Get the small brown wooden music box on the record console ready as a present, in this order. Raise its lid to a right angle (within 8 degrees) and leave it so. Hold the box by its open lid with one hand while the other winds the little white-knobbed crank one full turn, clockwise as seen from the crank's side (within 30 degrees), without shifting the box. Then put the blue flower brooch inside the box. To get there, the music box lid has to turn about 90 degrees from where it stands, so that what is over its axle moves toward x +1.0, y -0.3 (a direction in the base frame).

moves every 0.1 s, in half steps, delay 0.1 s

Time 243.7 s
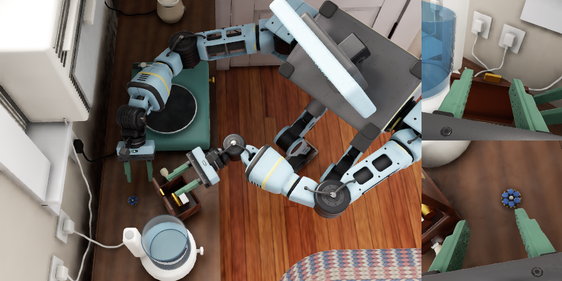C564 R433834377501578438400500499056e471798480 L464808364414517451450500587047e575798350

R466526463496514502500 L587482486507506487500
R484526479 L591484476508508486505
R494516492 L592484471507508484500e568476433
L594486473507506484504e571474438
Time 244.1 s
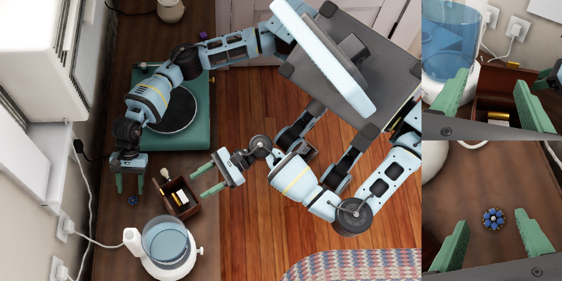C564 R426839370495577436400500507056e472800470 L483804361414527457455500589056e586795336

L594484473507506484500
L594486473507506484505
L594486473508506486500
R500502500 L593486474508508486503
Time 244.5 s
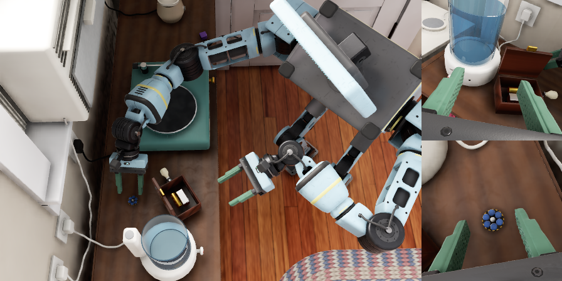C564 R426839370495577436400500507056e472800470 L504801355416539462459501591065e602790324

L587486474505508486500
L577486476507506487500
R500500500 L557490482504504490500
L538494489503502494500
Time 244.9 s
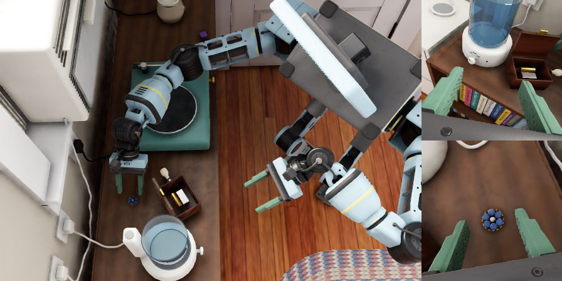C564 R426839370495577436400500508056e472800470 L521798350418548469464500593068e619787316

L518498495
L504498498501500499500
hold
hold
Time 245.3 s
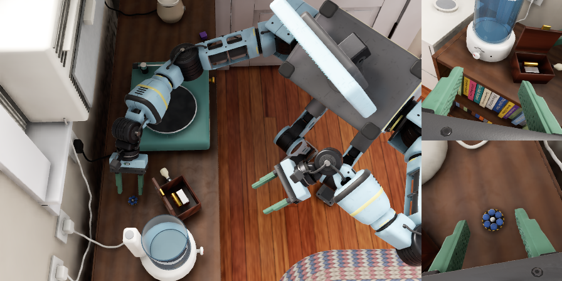C564 R426839370495577436400500508056e472800470 L525798349419550470465500594068e624786314

hold
L500500500
R500498500
hold
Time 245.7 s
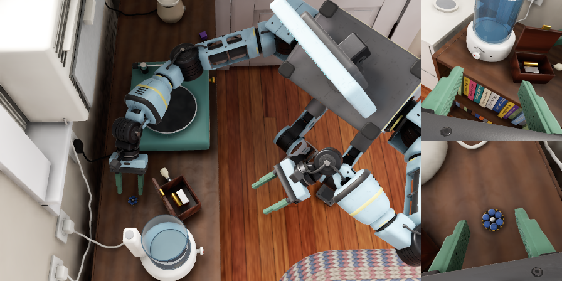C564 R426839370495577436400500508056e472800470 L525798350419550470465500594068e624785315

R500498500
hold
hold
R501510496500500500496
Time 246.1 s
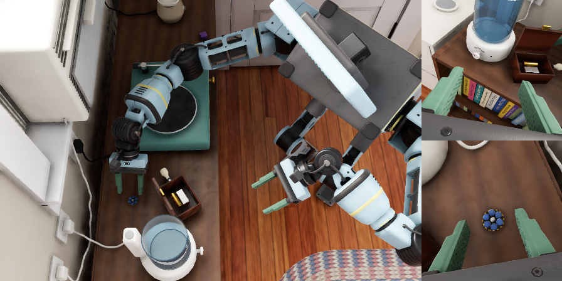C564 R426839370495577436400500508056e472800470 L525798350419550470465500594068e624785315

R501522490500500500491
R501532487
R500534486
R500528489
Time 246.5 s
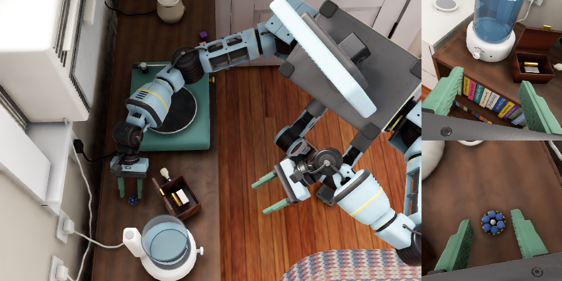C564 R426844368495577436400500507047e473801468 L525798349419550470465500594068e624785315

R500520492
R500516494
R500514494
R500508497
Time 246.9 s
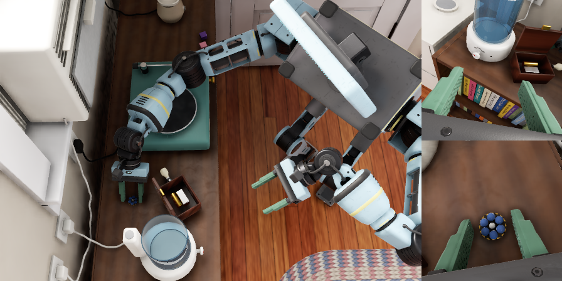C564 R426848366495577436400500507047e474804465 L525798350419550470465500594068e624785315

hold
R500502500
R500502500500500500495
hold
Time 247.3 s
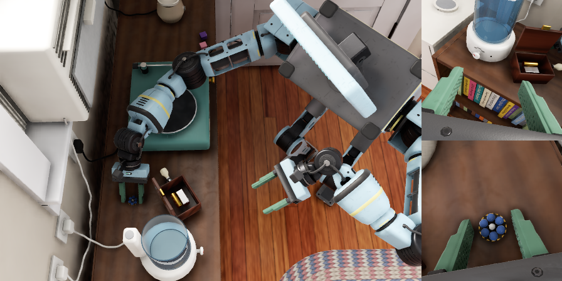C564 R426849366495577436400500508047e474804464 L525798350419550470465500594068e624785315

hold
hold
R500502500500502500485
hold
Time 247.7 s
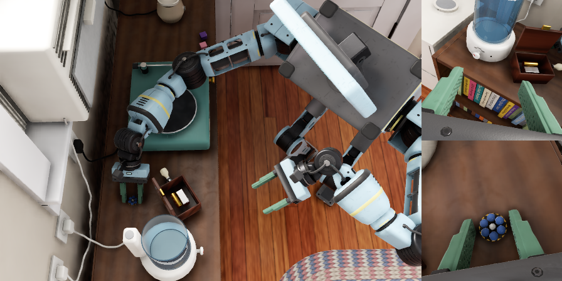C564 R426849366495577436400500508036e474804464 L525798350419550470465500594068e624785315

hold
hold
R499502499501498501494
hold
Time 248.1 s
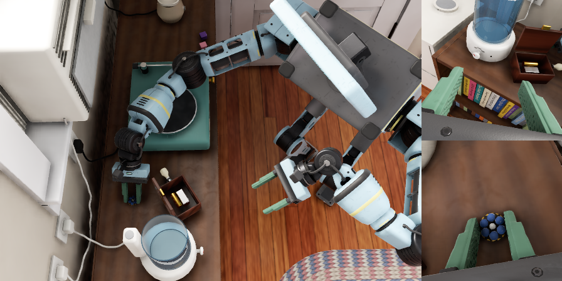C564 R426849366495576436400500508031e474804465 L525798350419550470465500594068e624785315

R499502499500500500500
hold
R500502500
hold
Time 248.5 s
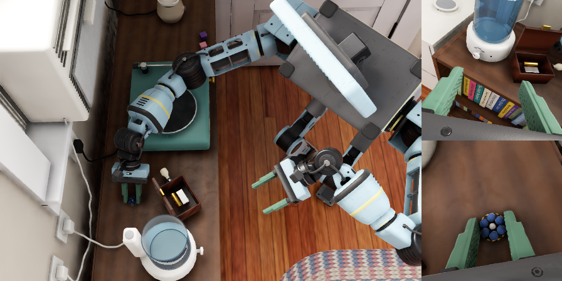C564 R426849366495577436400500508031e474804464 L525798350419550470465500594068e624785315

hold
R500486503
R502468507
R508450515500506500500
